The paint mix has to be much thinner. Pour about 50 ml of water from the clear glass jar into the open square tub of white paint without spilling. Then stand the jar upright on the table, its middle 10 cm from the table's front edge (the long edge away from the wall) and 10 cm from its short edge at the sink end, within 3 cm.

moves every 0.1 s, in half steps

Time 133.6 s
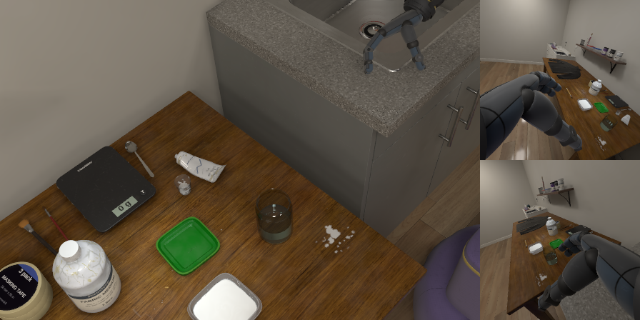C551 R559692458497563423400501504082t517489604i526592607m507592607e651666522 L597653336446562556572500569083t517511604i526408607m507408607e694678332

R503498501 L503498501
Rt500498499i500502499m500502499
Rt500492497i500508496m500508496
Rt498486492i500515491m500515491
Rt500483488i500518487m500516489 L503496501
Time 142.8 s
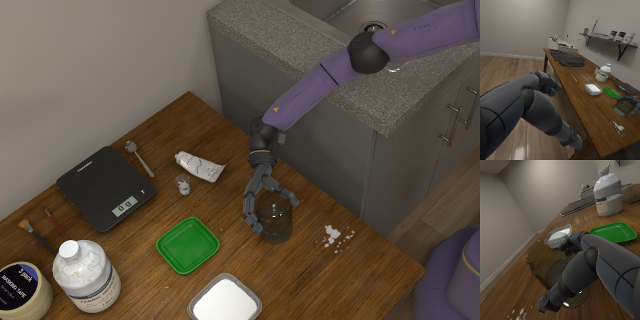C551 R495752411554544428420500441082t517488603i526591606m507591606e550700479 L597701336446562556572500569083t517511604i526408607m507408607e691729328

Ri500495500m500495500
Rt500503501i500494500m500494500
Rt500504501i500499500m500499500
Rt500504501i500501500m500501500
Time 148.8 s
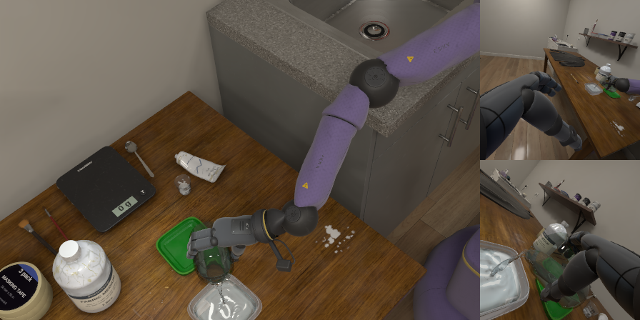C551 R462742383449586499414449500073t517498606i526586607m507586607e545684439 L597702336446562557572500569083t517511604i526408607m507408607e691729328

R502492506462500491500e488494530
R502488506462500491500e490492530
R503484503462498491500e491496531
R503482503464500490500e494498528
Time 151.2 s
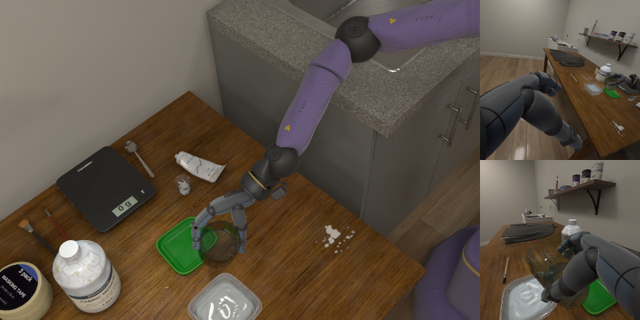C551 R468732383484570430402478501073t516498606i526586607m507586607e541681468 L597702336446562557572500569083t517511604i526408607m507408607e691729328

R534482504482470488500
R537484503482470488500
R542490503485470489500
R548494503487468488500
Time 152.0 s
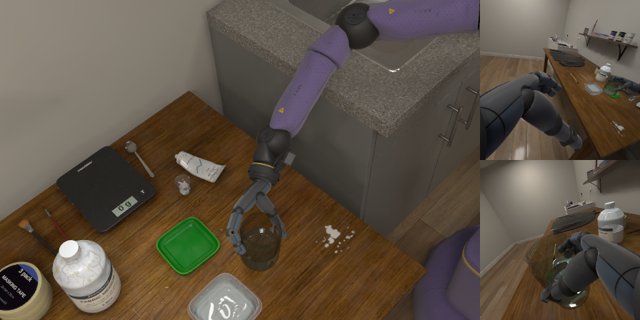C551 R490730383533552421410494458073t516498606i526586607m507586607e542679477 L597702336446562557572500569083t517511604i526408607m507408607e691729328

R571508500493466488500
R575510499494466490500
R581514498496464491500
R587520498497464493500
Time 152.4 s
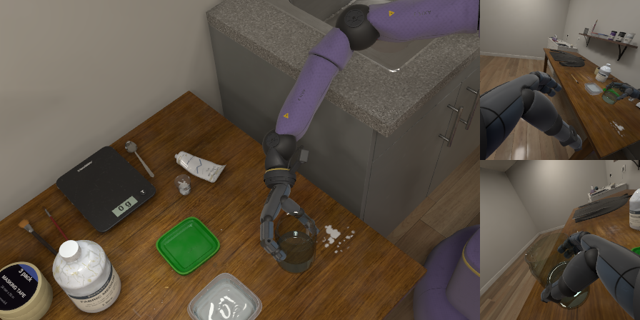C551 R507734383557546432424498436073t516498606i526586607m507586607e543681478 L597701336446562556572500569083t517511604i526408607m507408607e691729328

R591524497498464494500
R595530497500464496500
R595534497500468500500
R592542499500472500500
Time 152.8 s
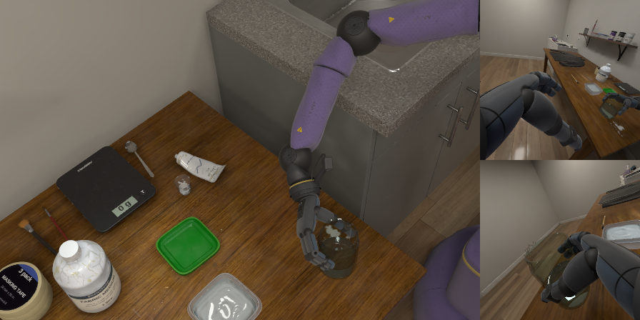C551 R528742383573544448442500419073t516498606i526586607m507586607e543684477 L597701336446562557572500569083t517511604i526408607m507408607e691729328

R583544498500478500500
R562544499
R540536499500496500500
R522526500
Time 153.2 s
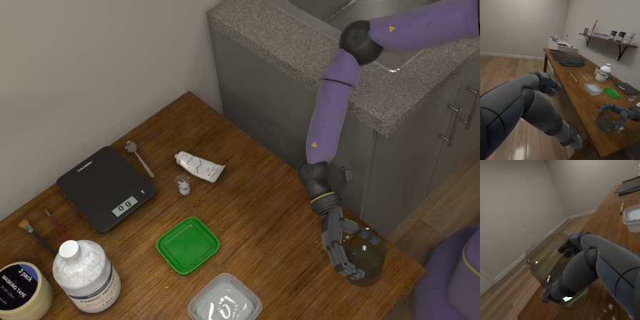C551 R540751383577544454449500414073t516498606i526586607m507586607e545690476 L597701336446562557572500569083t517511604i526408607m507408607e691729328

R509514501t503533500i500471498
R503504501
hold
hold
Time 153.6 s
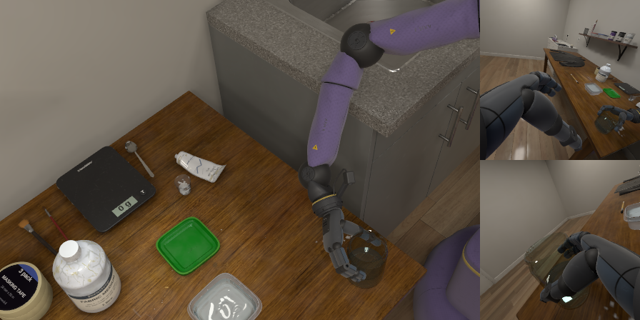C551 R540752383577544454449499414073t517497606i526586607m507586607e545691475 L597701336446562556572500569083t517511604i526408607m507408607e691729328

R503502501t500517502i500485501m500492501
Rt499500500i500501500m500501500
Rt500498500i500502500m500502500
Rt500497500i500504500m500504500
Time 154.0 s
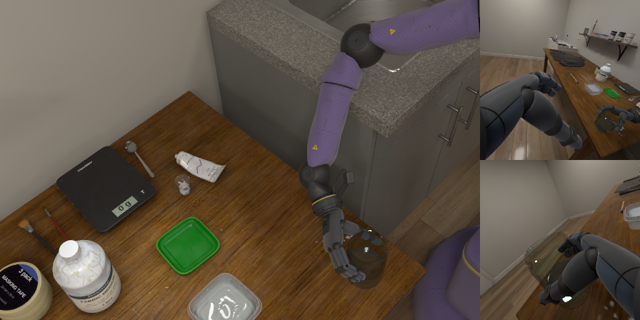C551 R540753383577544454449499414079t518494606i526588607m507588607e545691475 L597702336446562557572500569083t517511604i526408607m507408607e691729328

Rt500493498i500508498m500508498
Rt499492497i500509497m500509497
Rt499492496i500505498m500505498
Ri500501500m500501500
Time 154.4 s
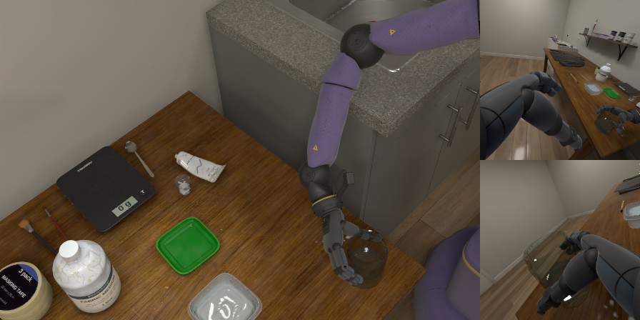C551 R540753383577544454449500414082t517485602i526596604m507596604e545691475 L597702336446562557572500569083t517511604i526408607m507408607e691730328

Rt500499500
Rt500502501
hold
hold
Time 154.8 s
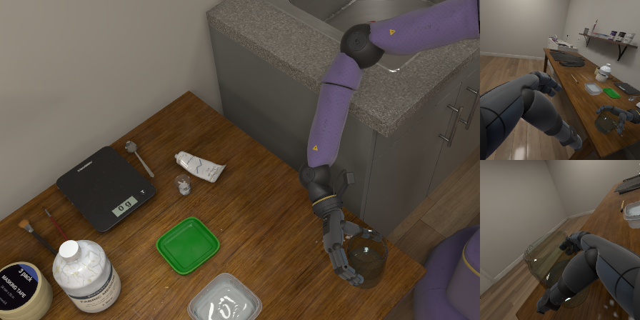C551 R540753383577544454449500414082t517486603i526595605m507595605e545691475 L597701336446562556572500569083t517511604i526408607m507408607e691729328

R499492503t500494496i500510493m500510493
R494484507t502489494
R487470510t501490494
R478454515501500502500t499494496
